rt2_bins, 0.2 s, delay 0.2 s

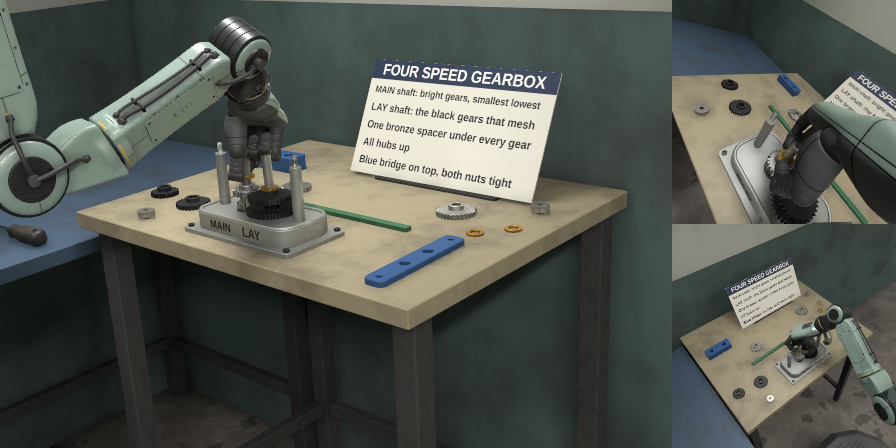R 515 28 86, -8 13 -99, 86 50 0, 11, tips 23 35 129, 24 76 131, 8 54 76, -13 51 67. Base. Camera -426 -1104 494, 67 67 -32, 69 -72 -6

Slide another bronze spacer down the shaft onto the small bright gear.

0 128 128 128 128 128 128 255 127 127 128 129 129 129 128 128 129 128 127 129 128 128 128
